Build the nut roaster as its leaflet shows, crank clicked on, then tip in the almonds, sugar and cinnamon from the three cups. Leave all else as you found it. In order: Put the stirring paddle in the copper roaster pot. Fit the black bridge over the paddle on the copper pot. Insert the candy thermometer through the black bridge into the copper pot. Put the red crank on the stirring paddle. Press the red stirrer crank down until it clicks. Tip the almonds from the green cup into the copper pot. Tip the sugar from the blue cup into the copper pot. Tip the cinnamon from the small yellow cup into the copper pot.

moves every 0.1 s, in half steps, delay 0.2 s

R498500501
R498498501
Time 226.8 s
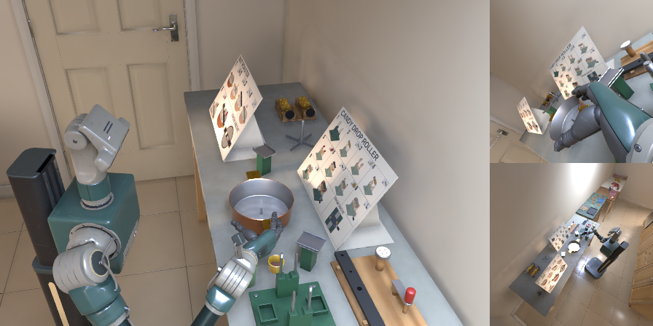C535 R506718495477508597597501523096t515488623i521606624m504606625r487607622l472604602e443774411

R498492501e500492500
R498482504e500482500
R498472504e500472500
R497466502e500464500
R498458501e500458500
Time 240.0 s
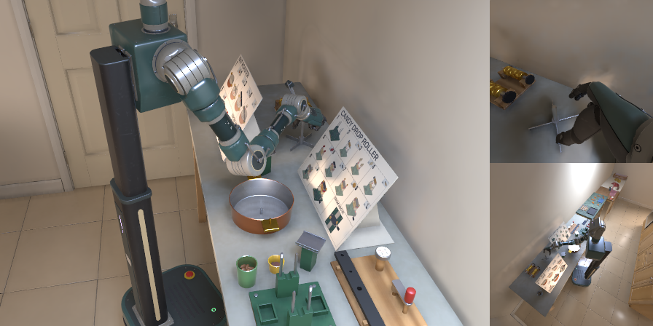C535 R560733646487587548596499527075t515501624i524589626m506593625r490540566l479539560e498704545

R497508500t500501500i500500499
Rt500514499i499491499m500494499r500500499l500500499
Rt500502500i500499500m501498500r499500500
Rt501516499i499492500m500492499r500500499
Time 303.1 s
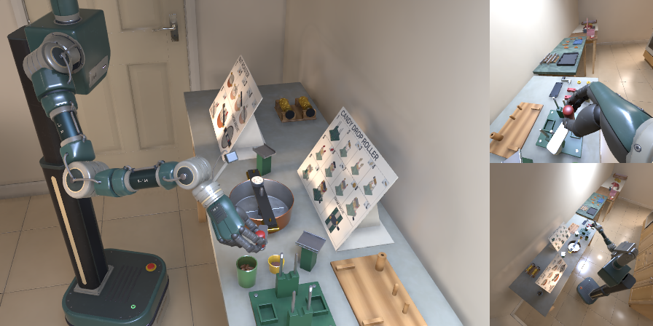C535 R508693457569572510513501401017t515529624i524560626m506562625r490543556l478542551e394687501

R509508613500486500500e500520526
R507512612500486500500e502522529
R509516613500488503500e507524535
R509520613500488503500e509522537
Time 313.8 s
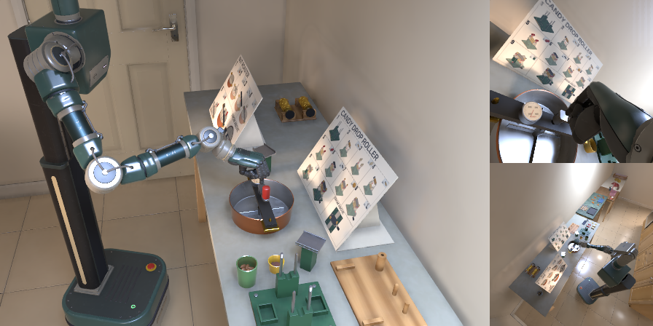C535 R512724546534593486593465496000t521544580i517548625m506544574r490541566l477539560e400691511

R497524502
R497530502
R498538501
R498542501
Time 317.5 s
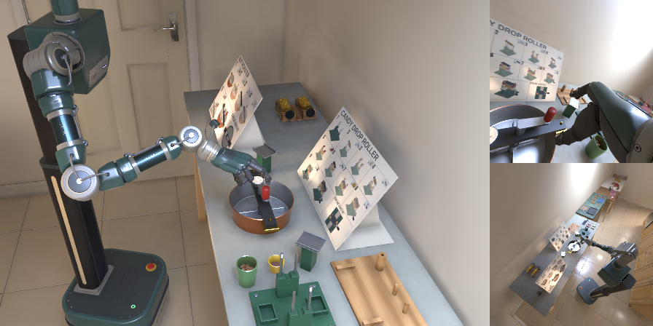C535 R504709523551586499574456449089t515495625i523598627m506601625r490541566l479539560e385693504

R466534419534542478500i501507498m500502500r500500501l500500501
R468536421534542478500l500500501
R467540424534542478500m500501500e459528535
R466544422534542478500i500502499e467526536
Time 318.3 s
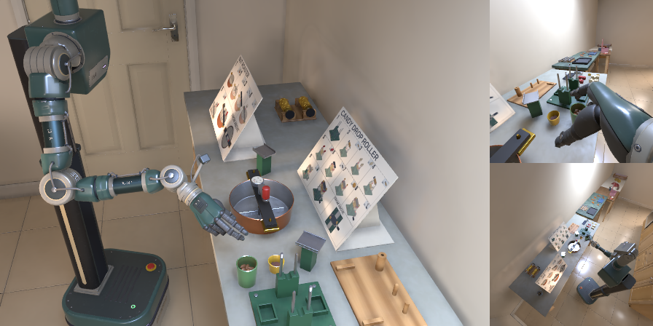C535 R492725489575566501519480404091t515493625i523599626m506600626r490541566l478539560e367704517

R473546440526534484500
R479536455520526487500
R488520476511514491500
R495506491503506498500
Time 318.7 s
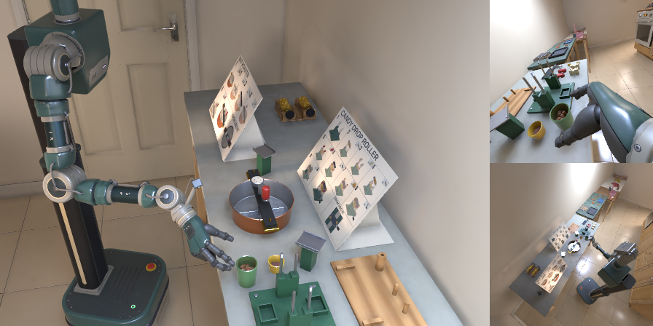C535 R487734476582556495495498400091t515493625i523598627m506600626r490541566l478539560e368708525

R498498501
hold
hold
hold
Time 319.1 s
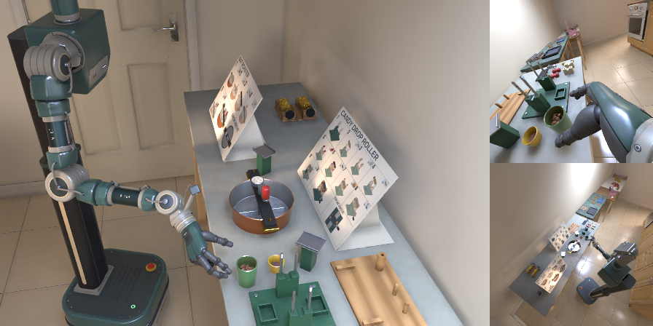C535 R487735475583556493492500400091t515493625i523598627m506600626r490541566l478539560e368708526

hold
R500496503
hold
hold
R498498501
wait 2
R514512502t500504500i500500499m500495500
R527526502501500502500t500510500i500495499m500490500
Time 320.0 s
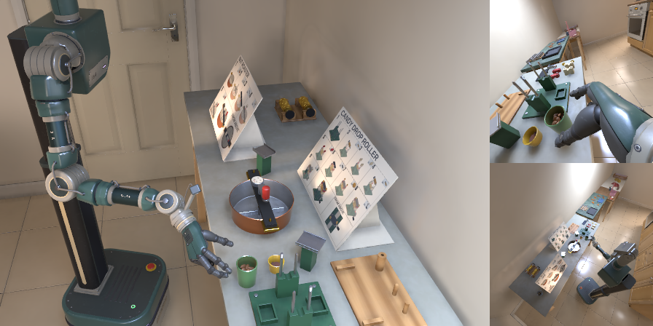C535 R487735475583556493492500400091t515493625i523598627m506600626r490541566l478539560e368708525

R537534501i500495499m500496500
R536534500501500502500t500503499m500496499e544494501
R531530501t500501500i501501499m500498500
R527524499i501502500m500499500
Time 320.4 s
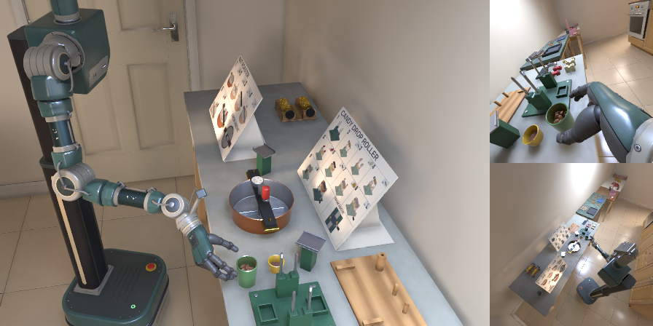C535 R493740475582556494492500400076t515502625i523592626m506594626r490541566l478539560e376708527

R521518501t500507500i500499500m500497500r500500499l501500499
R516514500t500501500i500499500m500499500r500499500l501500500
R507508502t500501500i499500500m500498500
Rt500497500i500498500m500501500r500500501
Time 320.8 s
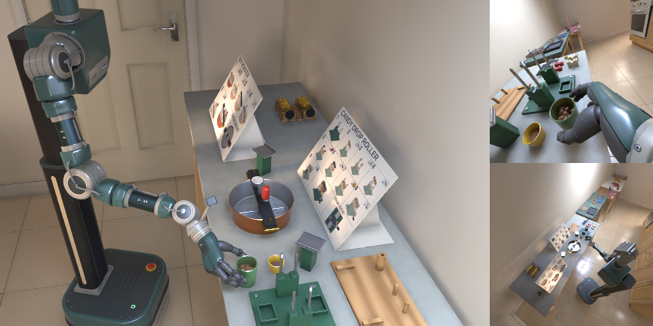C535 R498745474582556494493501400072t515505625i524593626m506591625r490540566l479539559e382707528

Rm500501500
Rm500501500
R498498501
hold
hold
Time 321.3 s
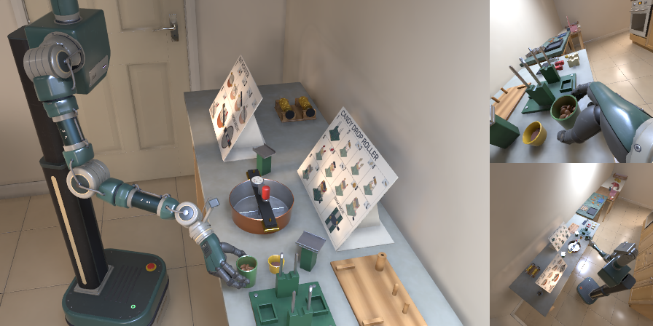C535 R499746474582557494492501400073t515503625i524591626m506591625r490540566l479539560e383707528

R498498501
R497498500
hold
R498498501
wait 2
Rt500504500i500497500m500495500
hold
Ri500497500m500495500
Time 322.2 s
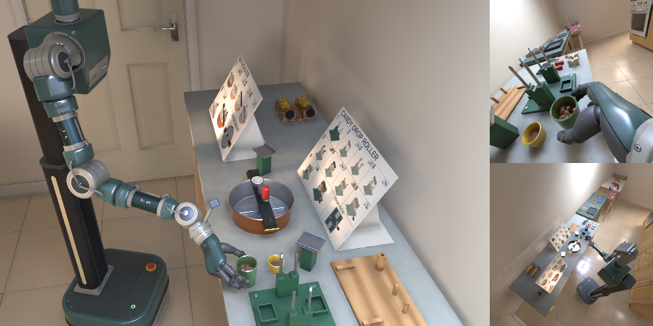C535 R499746474582557494492501400072t515503625i524590626m506591625r490540566l479539560e383707528

Rt500504500i500497500m500495500
Ri500497500m500495500
Rt500504500i500497500m500495500
Rt500504500i500496500m500495500
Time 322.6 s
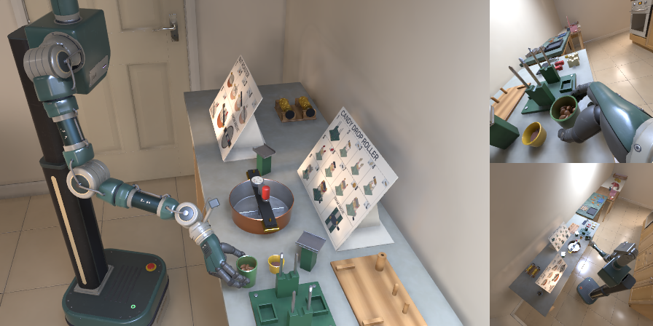C535 R499746474582557494492501400062t515508625i524586626m506584625r490540566l479539560e383707528

Rt500504500m500495500
Rt500504500i500496500m500495500
Rt500499500i500496500m501500500
Ri500496500m500501500
Ri500495500
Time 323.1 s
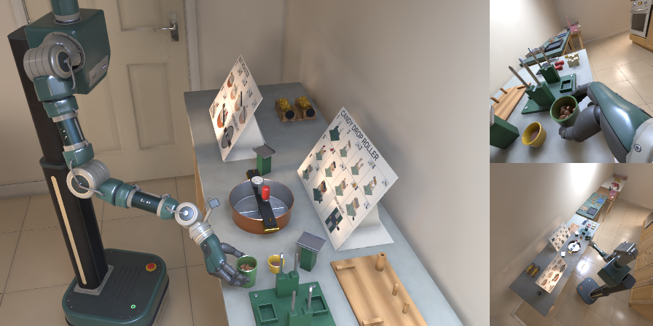C535 R499746474582557494492501400054t515511625i524580626m507580626r490540566l479539560e383707528

Rt500501500i500499500m500499500
Rt500508499i500497499m500495499r500500498l500500499
Rt501516498i500494499m500492498r500500497l500500497
Rt501519498i499491499m500491498
Rt501517498r500500497
Rt501518498i499489499m500490498r500500497l501501497
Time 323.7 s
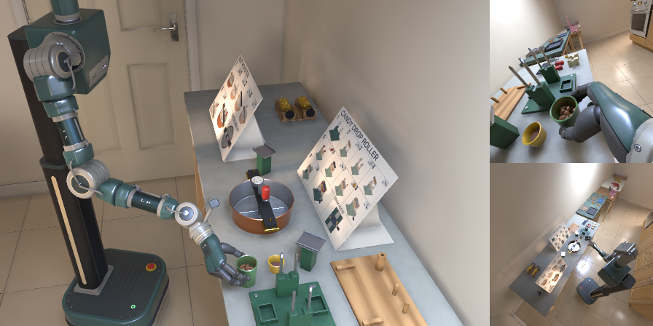C535 R499746474582557494492501400051t515513624i524579625m506578625r490540564l479539558e383707528

R498494501
R498486501r500500497
R500474503i499491498r500500497l500500498
R500462503
R498454504r500501497l500500498
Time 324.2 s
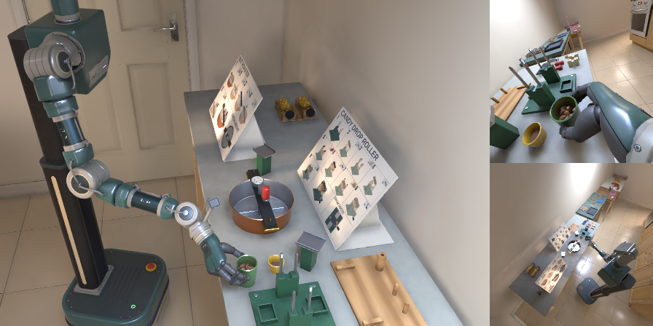C535 R499745474582557494492501400050t514512624i524578626m507577625r490540560l479540554e383707528

R497450502
R497460502
R498478501t502519497m499491498r500501499l500501499e499494486
hold
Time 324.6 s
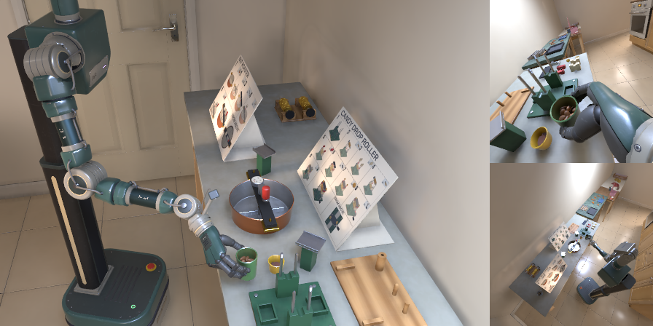C535 R499736474582557494492501400050t514512624i523578625m507577625r490541557l479540552e381706526

hold
Rr499501499l500501499
hold
hold
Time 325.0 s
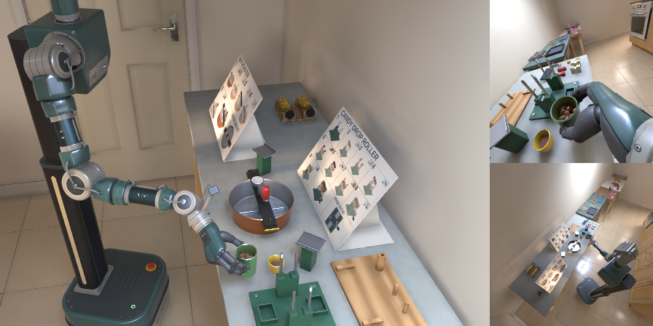C535 R499735474582557494492501400050t515512624i523578625m506578625r490542556l478542551e381706525

hold
R498498504
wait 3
R497480538500486500500
R497464574500472500500
R498458597498462501500
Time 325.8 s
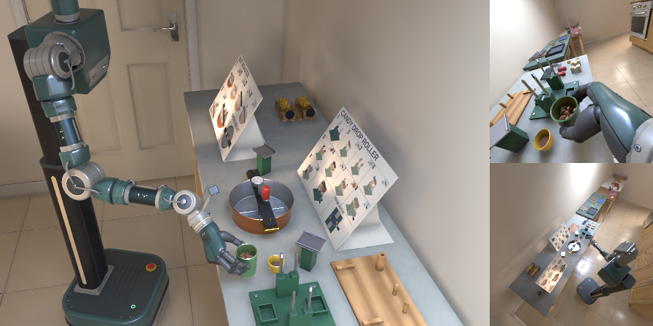C535 R499735475582557494493501400050t514513624i523578625m506578625r490542556l478542551e379706525

R499464598500462503500e463490463
R500470600501460502500e470486460
R500474600501460502500e476484460
R499480601500460500500e483484463
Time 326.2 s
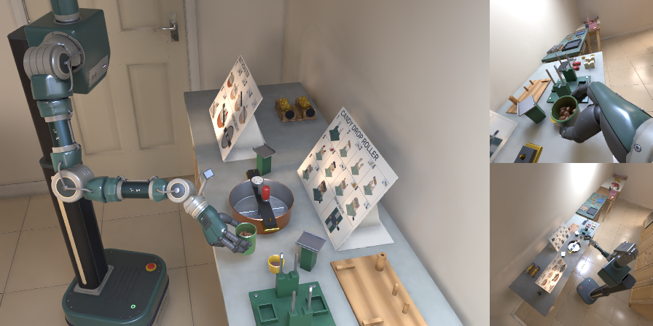C535 R499728494580558515518500402050t515512624i523578625m506578625r490542556l478542551e372705519

R499484601500460500500e490482462
R500494600500460500500e497482467
R501502594500462500500e503482472
R501506571489470499500e504490486
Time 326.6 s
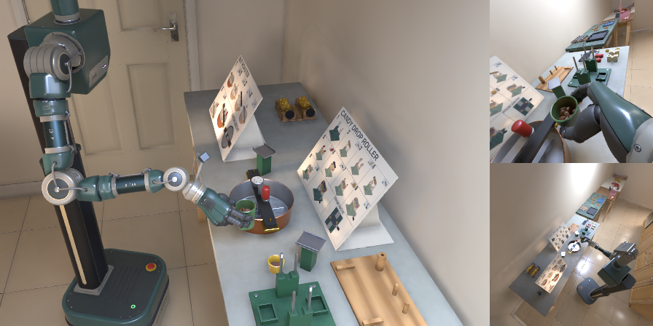C535 R499724515573558536544501410050t515512624i523578625m506578625r490542556l478542551e369702513

R501502546475480497500e503500500
R499496521461490493500e501510514
R499490508451498493500e499514524
R498490501447502494500
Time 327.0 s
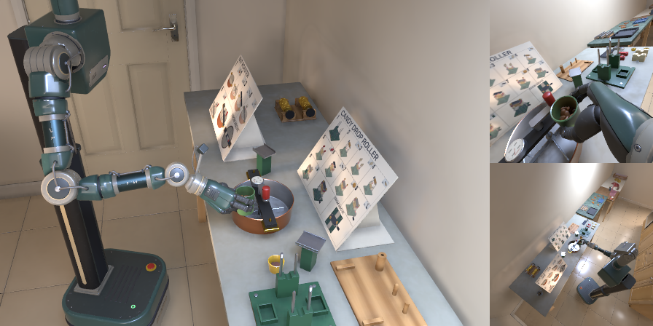C535 R499726528566562542560491420050t515512624i523578625m506577625r490542556l478542551e370702513

R500490503445502495500
R498494504445502498500
R498494504449504500500
R498496504467502501500
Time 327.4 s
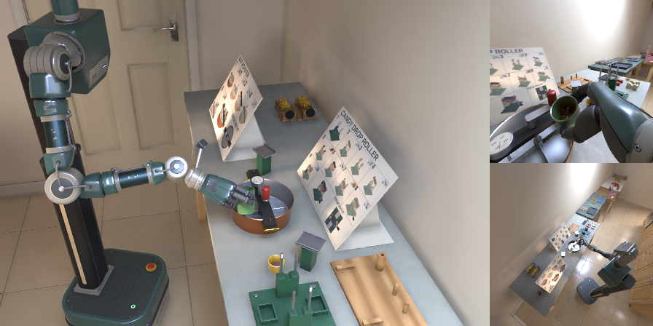C535 R499724527569571517558460429050t515512624i523578625m506577625r490542556l478542551e370705519

hold
R497498502497500500500
hold
R498498504
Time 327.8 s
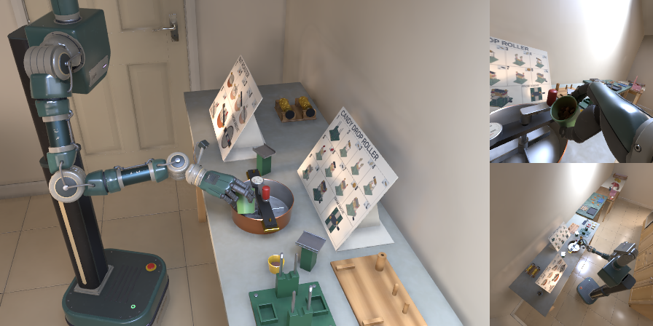C535 R499724527568573502558447438050t515512624i523578625m506577625r490542556l478542551e370706521

hold
hold
hold
R500502503480502503500e510500500
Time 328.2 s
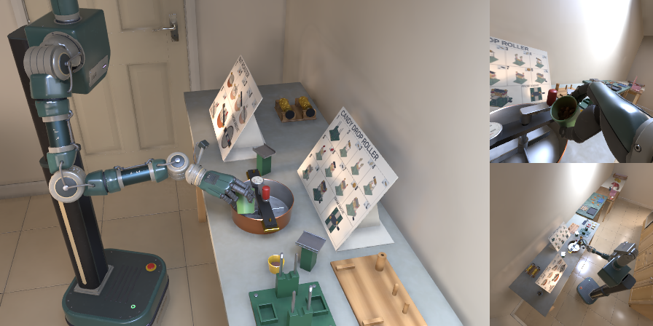C535 R499724527568573501558447438050t515512624i523578625m506577625r490542556l478542551e370706522

R501508504459504507500
R500512510449506510500
R498514514450506512500
R495514517452506513500
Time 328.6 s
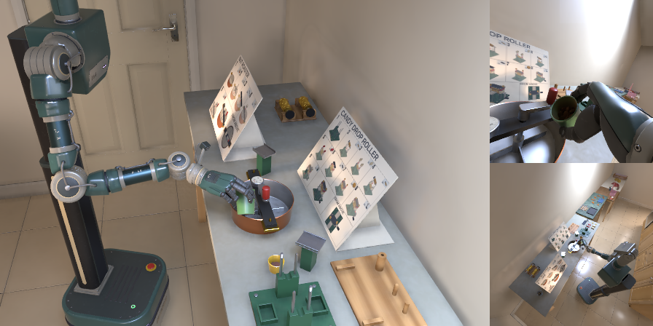C535 R499725526566574487558439447050t515512624i523578625m506577625r490542556l478542551e372707524

R497512515453508515500e522502518
R498508517453508517500
R498502517454506519500
R499498518460502517500
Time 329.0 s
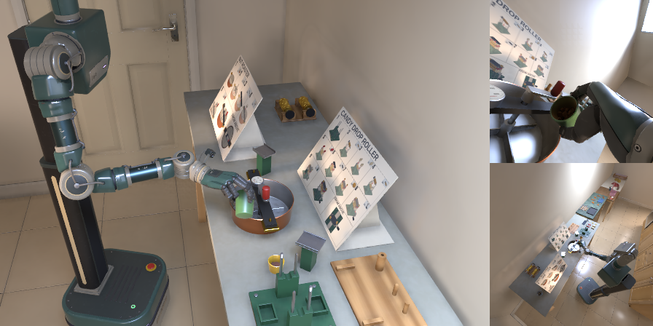C535 R499728528557571459563430466050t515512624i523578625m506577625r490542556l478542551e377708528

R501494514466496515500
R502494512470492514500
R502494512470492514500
R503494513470492514500
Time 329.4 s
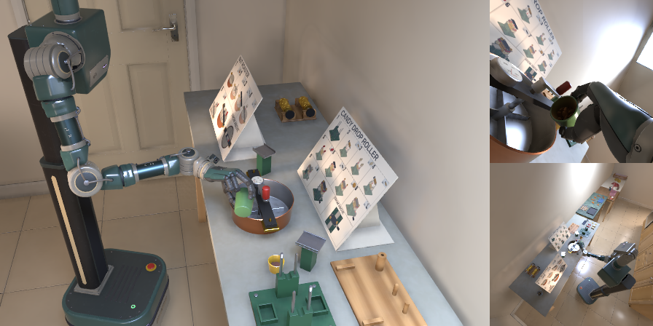C535 R499728530549563440571431485050t516512624i523578625m506577625r490542556l478542551e380708530

R501494514471492515500
R501494514471492515500
R501494514470492514500
R501496514470492514500
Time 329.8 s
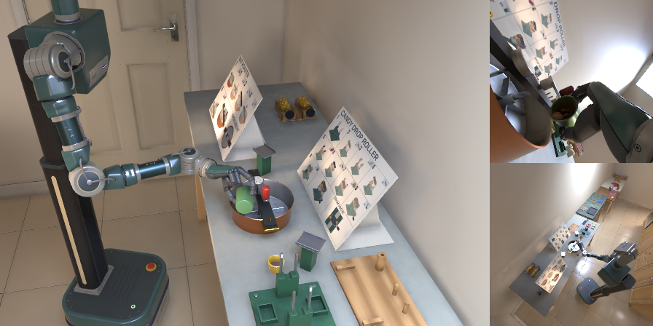C535 R499727532547555431578438503050t516512624i523578625m506577625r490542556l478542551e382707529

R500498513470492514500e513494490
R500498513470492514500e513494490
R500498513470494514500e512494493
R500498516471494515500
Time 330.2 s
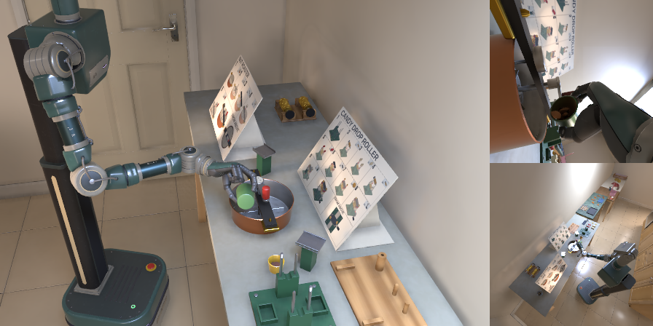C535 R500726534546544423583448519050t516512624i523578625m506577625r490542556l478542551e384706527

R500500516471494515500
R498500514471494515500
R497500512472494512500
R497500510481496508500
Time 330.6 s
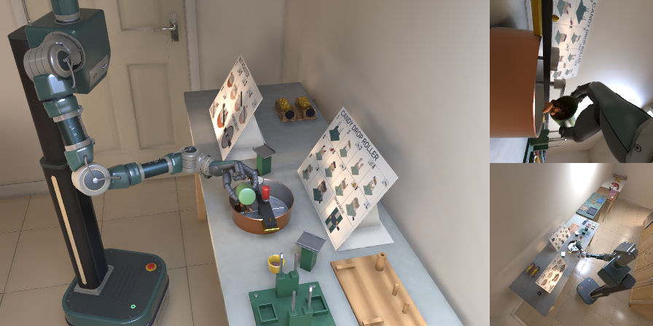C535 R500726536545532417587462532050t516512624i523578625m506577625r490542556l478542551e386705527

hold
hold
hold
hold
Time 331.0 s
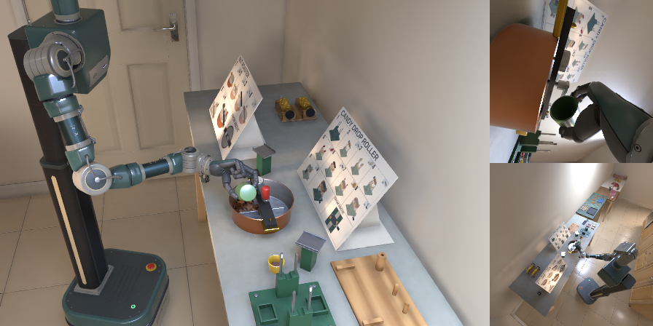C535 R500726537545525414588471538050t516512624i523578625m506577625r490542556l478542551e386705527

hold
hold
hold
R498496491526506487500
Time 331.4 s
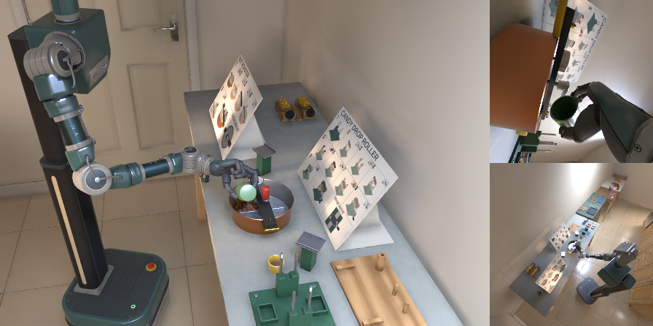C535 R500726537545525415588470538050t516512624i523578625m506577625r490542556l478542551e386705527

R498496481551510474500
R496496475566514468500
R494500477568516466500
R494502477568516466500
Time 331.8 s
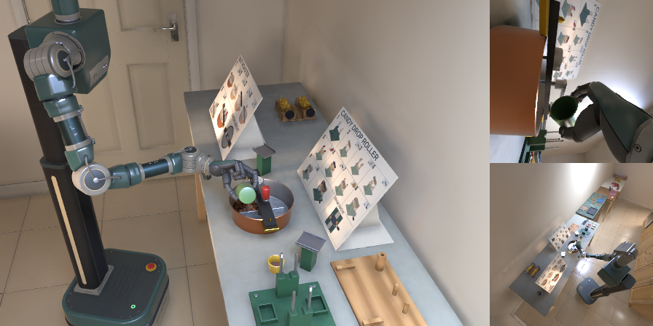C535 R500726535545539420585454525050t516512624i523578625m506577625r490542556l478542551e384706527

R491506476566516468500e481506505
R491506476567514469500e480504498
R493504478567508469500
R495494478567500472500
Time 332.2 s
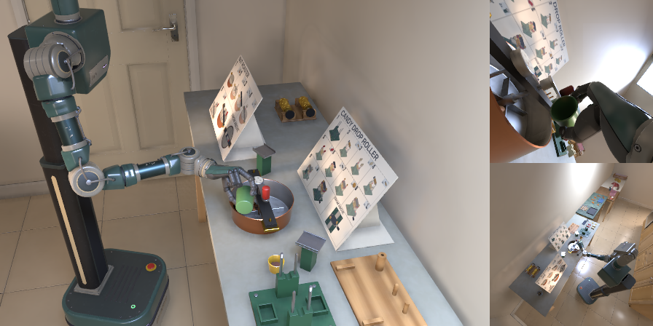C535 R499728530549563440572432488050t516512624i523578625m506577625r490542556l478542551e379708529

R498484481570494475500
R501478482572492478500
R502482486573492483500e478488463
R501488489574492487500
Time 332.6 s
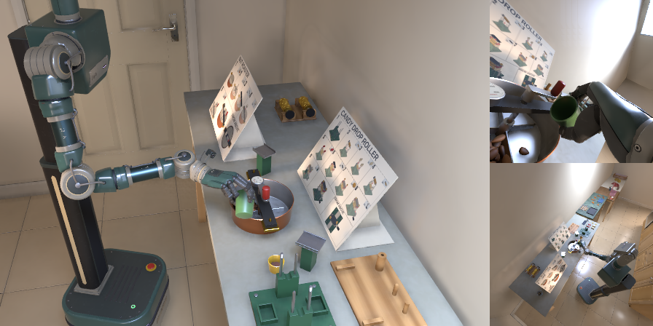C535 R499727527563574474560434455050t516512624i523578625m506577625r490542556l478542551e373707525

R499494493575494494500
R499502498576496498500
R498506501574498503500e498478456
R496508498572500507500
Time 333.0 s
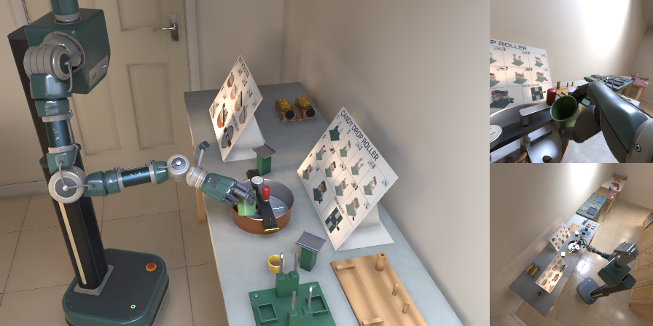C535 R500725526568571517558460429050t516512624i523578625m506577625r490542556l478542551e370705518

R494506487563506508500
R491498453539520504500
R488492418514532502500
R486498399501540502500e488510517
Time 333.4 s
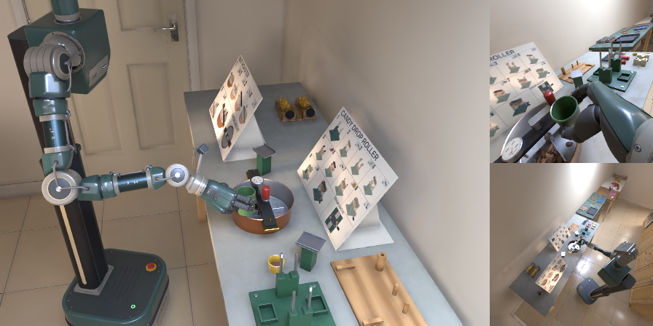C535 R499726525567558546557499418050t515512624i523578625m506577625r490542556l478542551e370701511

R486512393498542501500e496514524
R488524395497542500500e505518532
R488530395497540500500
R487532398499540498500
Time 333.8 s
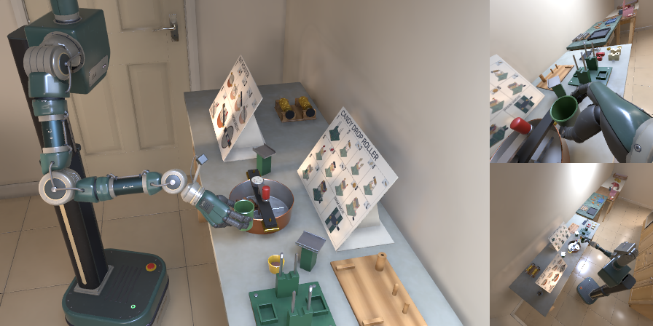C535 R497727504577557528533502406050t515512624i523578625m506577625r490542556l478542551e369704516

R489534399499540498500
R490540408497538500500e537508534
R492542419497534500500
R493546447497522500500
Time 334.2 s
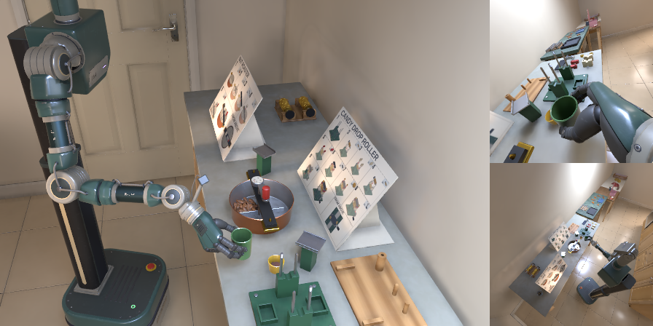C535 R495734481582557506506501400050t515512624i523578625m506577625r490542556l478542551e374707523

R497546474499512498500
R498538494
R498526501
R498514504
